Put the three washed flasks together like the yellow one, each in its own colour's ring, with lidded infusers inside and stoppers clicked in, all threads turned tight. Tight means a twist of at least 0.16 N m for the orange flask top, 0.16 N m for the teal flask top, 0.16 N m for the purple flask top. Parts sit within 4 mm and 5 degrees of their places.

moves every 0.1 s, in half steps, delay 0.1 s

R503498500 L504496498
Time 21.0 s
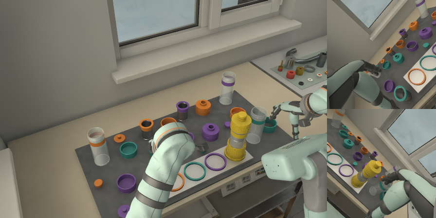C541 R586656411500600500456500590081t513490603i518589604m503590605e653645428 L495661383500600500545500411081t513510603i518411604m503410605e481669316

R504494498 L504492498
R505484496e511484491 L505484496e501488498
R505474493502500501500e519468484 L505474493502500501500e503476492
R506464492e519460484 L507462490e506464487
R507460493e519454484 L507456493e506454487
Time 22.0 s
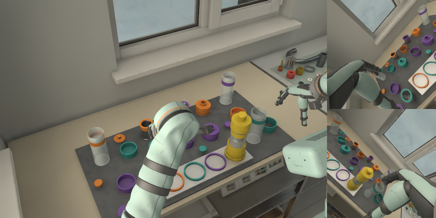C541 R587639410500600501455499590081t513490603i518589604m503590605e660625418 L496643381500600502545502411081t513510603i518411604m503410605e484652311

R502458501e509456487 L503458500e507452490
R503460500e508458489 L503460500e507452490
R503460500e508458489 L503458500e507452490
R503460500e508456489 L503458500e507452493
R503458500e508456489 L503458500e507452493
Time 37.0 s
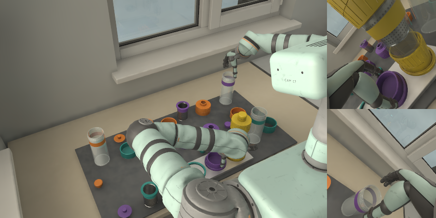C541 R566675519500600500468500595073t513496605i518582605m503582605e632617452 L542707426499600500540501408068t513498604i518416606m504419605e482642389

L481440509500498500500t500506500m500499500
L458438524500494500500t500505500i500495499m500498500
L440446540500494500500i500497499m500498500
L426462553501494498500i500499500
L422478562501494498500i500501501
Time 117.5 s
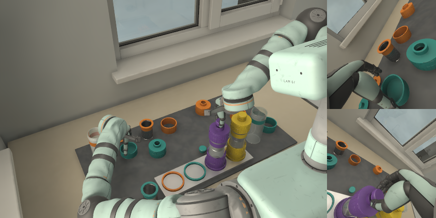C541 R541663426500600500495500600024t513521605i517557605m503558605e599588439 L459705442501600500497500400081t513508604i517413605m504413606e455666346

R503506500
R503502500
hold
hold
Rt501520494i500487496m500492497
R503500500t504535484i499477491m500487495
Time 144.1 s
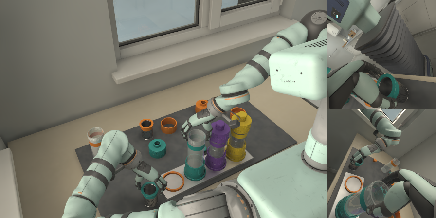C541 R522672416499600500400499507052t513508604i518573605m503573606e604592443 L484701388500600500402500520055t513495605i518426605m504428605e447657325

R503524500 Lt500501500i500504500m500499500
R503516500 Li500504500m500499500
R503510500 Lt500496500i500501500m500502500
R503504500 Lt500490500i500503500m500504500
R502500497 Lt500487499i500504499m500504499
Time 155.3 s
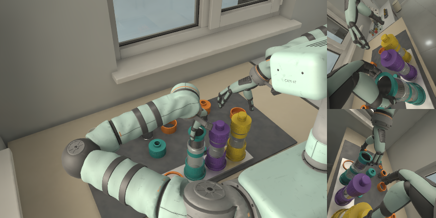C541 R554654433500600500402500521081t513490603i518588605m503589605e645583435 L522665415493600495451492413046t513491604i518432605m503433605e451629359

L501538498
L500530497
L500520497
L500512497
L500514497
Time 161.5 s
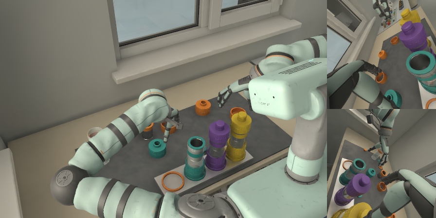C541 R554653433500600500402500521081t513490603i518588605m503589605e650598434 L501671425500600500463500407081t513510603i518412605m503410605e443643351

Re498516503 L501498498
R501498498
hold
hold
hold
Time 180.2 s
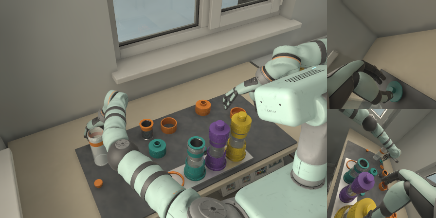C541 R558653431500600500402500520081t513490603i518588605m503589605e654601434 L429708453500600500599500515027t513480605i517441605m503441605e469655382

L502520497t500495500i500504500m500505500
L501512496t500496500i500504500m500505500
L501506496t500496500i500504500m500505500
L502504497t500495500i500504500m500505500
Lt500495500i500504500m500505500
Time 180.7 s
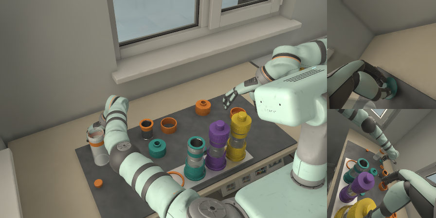C541 R558653431500600500402500520081t513490603i518588605m503589605e654601434 L429713452500600500599500515013t513473605i517447605m503449605e470657383

Lt500495500m500505500
Lt500497499i500501499m500501499
Lt500493497i500504498m501502498
Lt501490496i500506498
Lm500503499
hold
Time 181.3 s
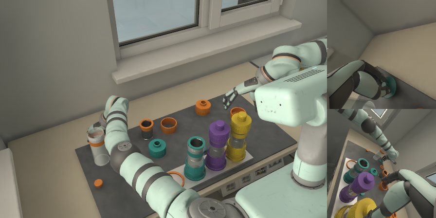C541 R558653431500600500402500520081t513490603i518588605m503589605e654601434 L429713453501600500599500515007t513470604i518449605m504451605e470658383

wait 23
Lm501504498
hold
hold
hold
hold
hold
hold
hold
hold
hold
hold
hold
hold
hold
hold
hold
hold
hold
hold
hold
L502486497
L502472497500502500500
L502448497502508501500
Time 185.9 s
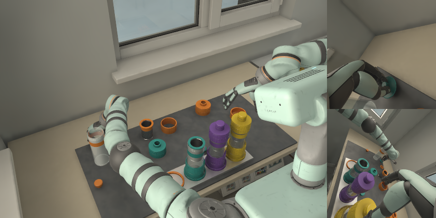C541 R558653431500600500402500520081t513490603i518588605m503589605e654601434 L429712453501600500599500514007t513470604i518449605m504452605e470657383

L502426494500514500500
L508410496500520500500e478452479
L512402496500526500500
L520398497500530500500
L530400496500530500500
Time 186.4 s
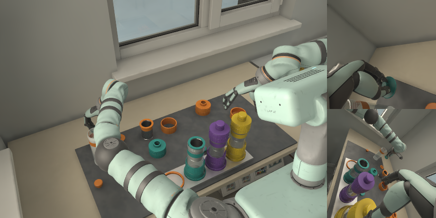C541 R558653431500600500402500520081t513490603i518588605m503589605e654601434 L431690452500600500600500496007t513470604i518449605m504452605e463646377

L539406493500532500500
L550412491498534499500
L562422485498534499500
L573434480501534498500
L581450476501534498500
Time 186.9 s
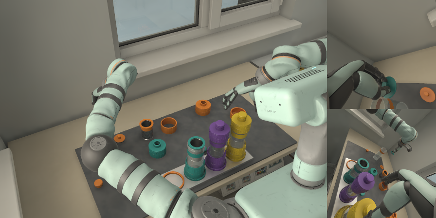C541 R558653431500600500402500520081t513490603i518588605m503589605e654601434 L444667450499600500593501464007t513470604i518449605m504452605e458635368

L583460473498534499500
L584472468498534499500
L585480467498534499500
L584486464498534499500
L584492464500536497500
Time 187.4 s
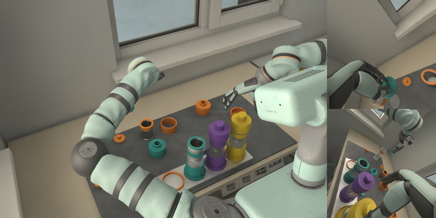C541 R558653431500600500402500520081t513490603i518588605m503589605e654601434 L467658442499600500577501436007t513470604i518449605m504452605e455630361

L583496463500536497500
L582500460498534499500
L582504460498534499500
L583506458500536497500
L584510457500536497500
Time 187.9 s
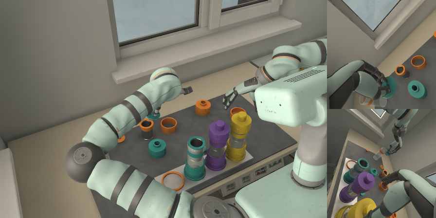C541 R558653431500600500402500520081t513490603i518588605m503589605e654601434 L489659432499600501551501414007t513470604i518449605m504452605e453628356

L586514455497534498500
L590516453497534498500
L590518453500532497500
L580520459500528497500
L569520465498524499500
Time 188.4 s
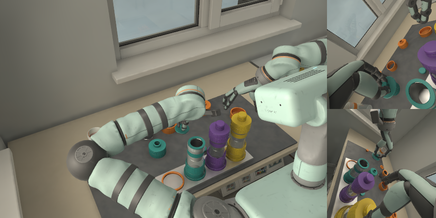C541 R558653431500600500402500520081t513490603i518588605m503589605e654601434 L513663420499600501522501402007t513470604i518449605m504452605e454628358

L549516476498516499500
L530510485500510497500
L514504490
hold
hold
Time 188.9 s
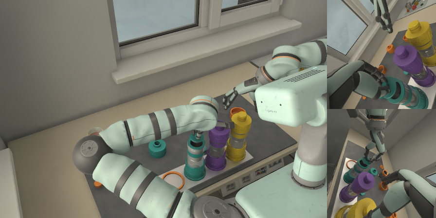C541 R558653431500600500402500520081t513490603i518588605m503589605e654601434 L522667415500600500511500401007t513470604i518449605m504452605e456629362

hold
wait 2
L500498500
Lt501492498i499507498m500503499
L500498500
hold
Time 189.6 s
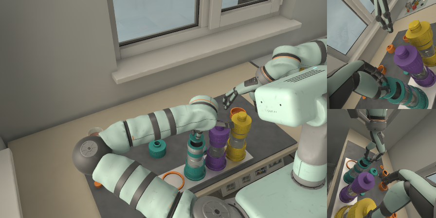C541 R558653431500600500402500520081t513490603i518588605m503589605e654601434 L522667415500600500511500401007t513470604i518449605m504452605e456629362

hold
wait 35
Lt500491497i500506498m500502499
hold
hold
hold
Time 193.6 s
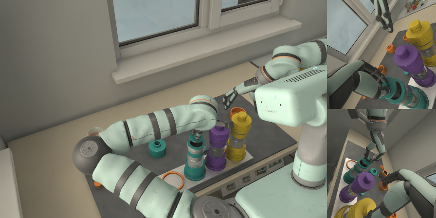C541 R558653431500600500402500520081t513490603i518588605m503589605e654601434 L522667416500600500511500401007t513470605i518450605m503452605e456630362

hold
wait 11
Rt500503501i500498501m500497500 L502502497500500497500
L502506494499500494500
Rt500502501 L501512496
L502514497
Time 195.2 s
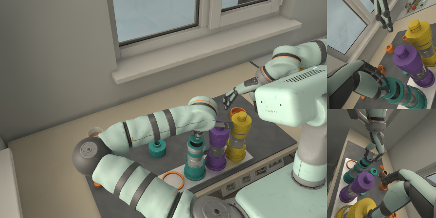C541 R558653431500600500402500520081t513492604i518587605m503587605e654601434 L522668415502600500511499401007t513470604i518450605m503452605e455631362

L502514497
L501514498
L501510498
L500506497
hold
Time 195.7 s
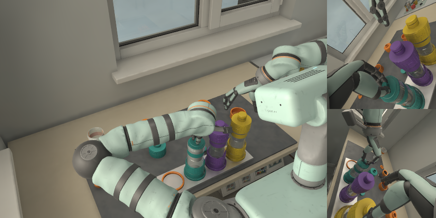C541 R558653431500600500402500520081t513492604i518586605m503587605e654601434 L522672415503600500511499401007t513470604i518450605m503452605e455634362

Lt501494498i500505498m500502499
Lt500498500i500502500m500501500
Lt500501500i500499500m500499500
Lt500501500i500499500m500498500
L501498498t500502500i500498500m500498500
L501488498t500503500i500497500m500497500
R500496497 L498474499500502500500t500507500i500494500m500494500
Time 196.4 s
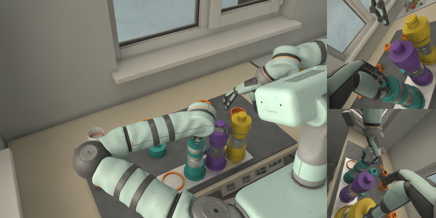C541 R558653431500600500402500520081t513492604i518586605m503587605e654601434 L522672415503600499511499401011t513472605i518447605m503450605e455634362

R490494500500504500500 L495458504500506500500t500508500i500493500m500492500
R482494502500506500500 L493450507502508501500t500506500i500496500e499490492
R486494500e484508516 L494464505
Re494530525 L497486500500502500500
R500498500e499538529
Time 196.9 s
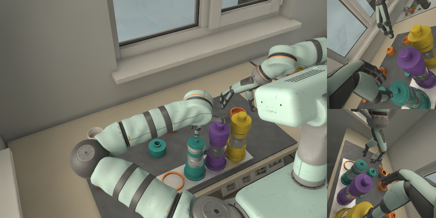C541 R555653431500600500403500522081t513492604i518586605m503587605e651600436 L520664417502600500507500400026t513480605i518441605m503442605e455630360

Re498538528
R493498500500504500500e486530527 L495490504500502500500t500503500i500497500m500497500
R463496508500516500500e455508525 L474470526500512500500t500509500i500492500m500491500
R432496513502524501500e425488520 L454454548502520501500t500514500i500486500m500486500
R416504514502530501500e408480513 L438458559502524501500t500517500i500483500m500483500
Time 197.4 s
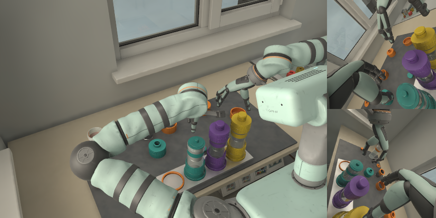C541 R550652433500600499405500530081t513492604i518586605m503587605e646608443 L517659421502600499500499400036t513485605i518436605m503436605e454631360

R414510515500536500500 L434466566502526501500t500518500i500483500m500483500
R418514513502536501500 L434474569502526501500
R424518507502536501500 L435478571500526503500
R429522504502536501500 L436484573502526504500
R430530502502536501500 L439492569503524502500
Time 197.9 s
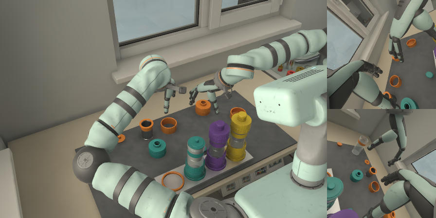C541 R527657437500600499420501559081t513492604i518586605m503587605e620603444 L498652441501600499475499403076t512505605i518417606m503417605e454638362

R434540503502536501500 L443500563503522502500
R439548503502536501500 L453504553503516502500
R442556506502536501500 L470508535502510501500
R447562506502536501500 L487508518500506503500
R450568509502536501500 L498504506
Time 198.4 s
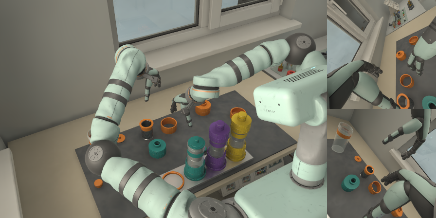C541 R509670438500600499444501583081t513492604i518586605m503587605e595606439 L485653455501600499460500408076t512505605i518417605m503417605e459642371

R450574511502536501500 L503498500502500501500
R448578512504536501500
R448578512503534502500
R451568510502528501500
R460554508502522501500
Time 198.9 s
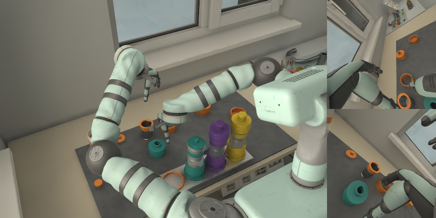C541 R494692441500600499475501597081t513492604i518586605m503587605e572621431 L485654455500600500460500408076t512505605i518417605m503417605e459643372

R472540505502516501500
R483526503502510501500
R493510503
R500500500502502501500
hold
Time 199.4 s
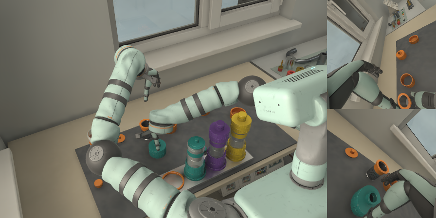C541 R487700442500600500485501599081t513492604i518586605m503587605e562632425 L485654455500600500460500408076t512505605i518417605m503417605e459643372

hold
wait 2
R504494501
L506494499
hold
hold
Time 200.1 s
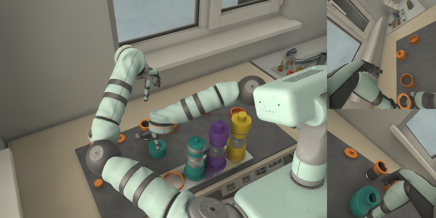C541 R487700443500600500486500599081t513492604i518586605m503587605e562632424 L485653455500600500460500408076t512505605i518417605m503417605e459643372

R504508501
R505518503t500503500i500498500m500498500
R505528503t500505500i500496500m500495500
R504534501t500505500i500496500
R503528500t500505500i500496500m500495500
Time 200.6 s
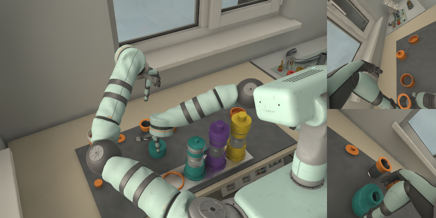C541 R488705443500600500486500599074t513496604i517583605m503583605e562634425 L485653455500600500460500408076t512505605i518417605m503417605e459643372

R503518500t500505500i500496500m500495500
R504512498t500505500i500496500m500495500
R504508498t500499500i500496500m500495500
Rt500498500i500496500m500495500
Ri500501500m500495500 L503498500
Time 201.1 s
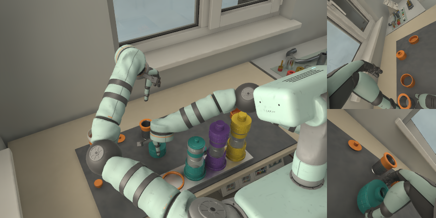C541 R488710443500600500486500599064t513500604i517577605m503576605e561638425 L485653455500600500460500408076t512505605i518417605m503417605e459643372

Rm500495500
Rt500504501i500499500m500499500
Rt500508501i500494500m500499500
Rt500512500i500492500m500498499
R503494500t500510500 Li500499500m500499500
R503484500m500496499
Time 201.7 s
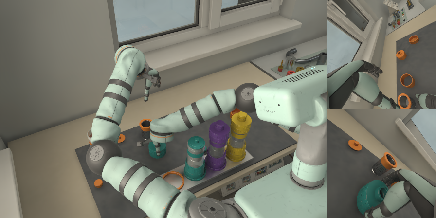C541 R488710443500600500486500599061t513501605i517575605m503575605e561638425 L485653455500600500460500408076t512505605i518417605m503417605e459643372

R504470498m500495500
R507444497500494500500
R510420497500486500500m500496500
R521408498500478500500
R536402498500474500500e555434536
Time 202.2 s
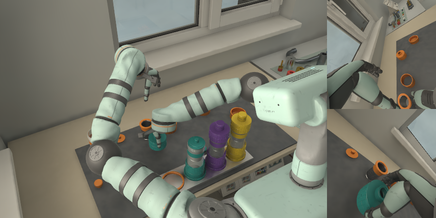C541 R489697443500600500479500598061t513501604i517575605m503574605e564630426 L485653455500600500460500408077t512505605i518416605m503416605e459643372

R545400495500470500500 Le504508508
R550402489500468500500 L504496498
R545410471498468499500 L504500491498500496500i499501500
R536412452498468499500 L508498479496500492500
R538422436500468500500 L512508459493500485500
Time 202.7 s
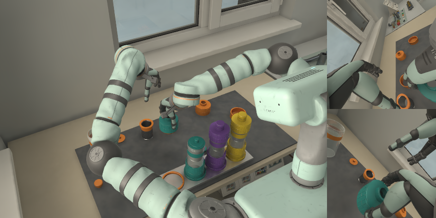C541 R500671439500600500451499587061t513501604i517575605m503574605e582611434 L486654454502600499460500408077t512505605i518416606m503416605e459644372

R545430429500468500500 L515514447492500477500
R557444430498470499500 L526518442488500472500
R565460436498474499500 L536518445486500468500
R567482447498478499500 L546516452484500467500
R560504460500482497500 L552514458483500466500
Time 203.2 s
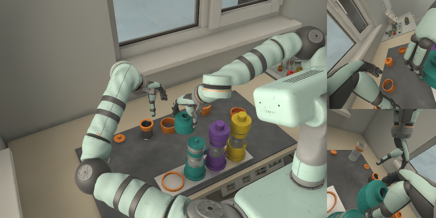C541 R514656420499600501429498570061t513501604i517575605m503574605e597599435 L493658440526596490460501408076t513505605i517417605m503416605e453649362

R545514475500488497500 L552514461483500466500
R528516485498492499500 L549516461485500465500
R513510492 L544524458485500465500
L537532455484500467500
L528542454484502467500
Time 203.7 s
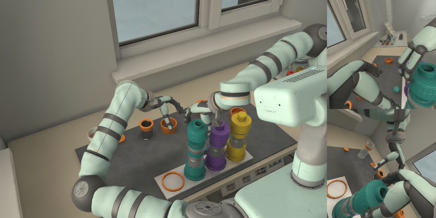C541 R522660416499600500423499564061t513501604i517575605m503574605e604598437 L506664429554581477460500408076t513505605i517417605m503416605e450658356

L520554458484502467500
L514560470488500469500
L509560484488500475500
L507548493493502483500
L506532499495502489500
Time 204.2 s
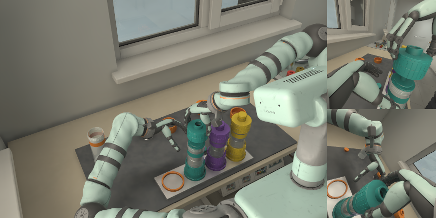C541 R522660416500600500423500564061t513501604i517575605m503574605e604598437 L511679420574559468460500408076t513505605i517417605m503416605e451674346

L504514501496500495500
hold
hold
hold
hold
R503502500t500512500i500493500 L510502497
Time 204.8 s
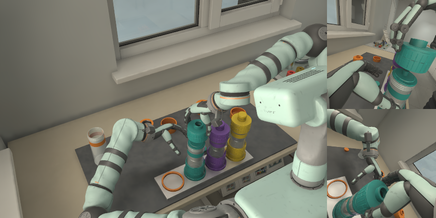C541 R522660416500600500423500564061t513501604i517575605m503574605e604598437 L511682420576556466460500409076t513505605i517417605m503416605e452677345

R500508500t500516500i500490500m501494499 L517508493
R500512500t500517500 L525514488
R501518498t500518500i500488500m500492500 L531518488
R504526498 L534520487
R504532498 L534520487t500498500i500502500m500503500
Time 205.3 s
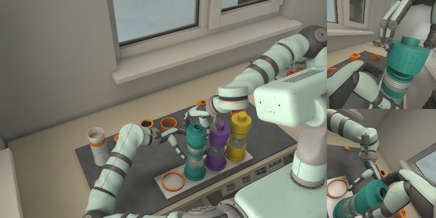C541 R521664416500600500423500564060t512501604i518574605m504574605e602600438 L517686418576556466460500409076t513505605i517417605m503416605e452680344

R503528500 L527514490t500496500i500504500m500505500
R503518500 L520510492t500496500i500504500
R503512500 L512504494t500497500i500504500m500505500
R503506500 Lt500497500i501504500m500505500
R504500498 Lt500497500i501504500m500505500
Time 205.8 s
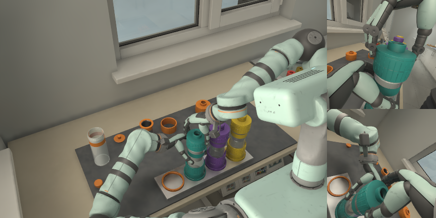C541 R521671416500600500423500564060t512501605i518573606m503573606e600603439 L521690416576556466460500409066t513501605i517422606m503422605e454683343

Rt502519500i499490500m500493499 L503498500t500497500i500504500m500505500
Lt500497500i500504500m500505500
R506498499 Lt500497500i500504500m500505500
Lt500497500i500504500m500505500
R503498500500506500500 Lt500497500i500504500m500499500
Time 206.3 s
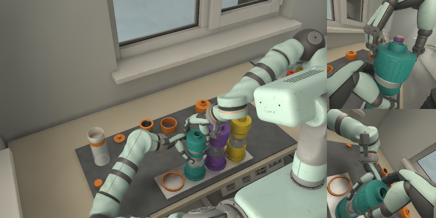C541 R522671416500600500423499564060t513502605i517574606m503574606e600603439 L522690416576556466460500409056t513496605i518428606m503428605e454683343

R503498500498532499500 Lt500499500i500501500m500501500
R503498500498564499500 L501496498t500493500i500504500m500503499
R501500498500588500500 Lt501486500i500508500m500506499
R502498497502602501500 Lt501484499i500510499m500507499
R502498497500608500500t500518500i500489500 Lt501484499i499511499m500508499
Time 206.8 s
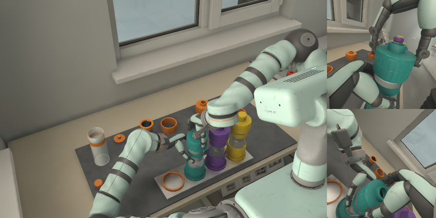C541 R522671416500600500467500594060t513502605i517574606m503574606e591599432 L521690416576556466459500409053t512494605i518429606m503428605e454683343

R501498498500610500500
R503498500500610500500
R504498498500608500500 Li500510499
R503498500500608500500e453534479
R501498498500606500500e462552505
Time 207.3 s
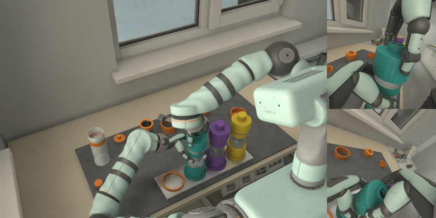C541 R522671416500600500565500576060t513502605i517574606m503574606e574601419 L521690416576556466459500409052t512495605i518430605m503429605e454683343

R503498500500594500500e475554519
R503498500500576500500t501513500i500491500m500494499
R504498498499544502500t500504500i500497500m500498500
R504498498499514502500t500499500i500501500m500501500
Rt500499500i500501500m500501500
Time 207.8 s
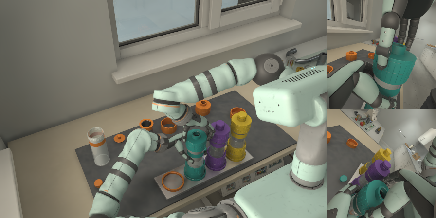C541 R522671416500600500598500518061t512501605i518575606m503575606e568611421 L521690416576556466459500409052t512495605i518430605m503430605e454683343

R503496500500492500500t500498500i500502500m500502500
R503498500500460500500t501498500i500502500m500502500
R503498500502426501500t501495500i500506500m500507500
R504496498502404501500i500506500m500507500
R504496498500394500500t500498500e531474515
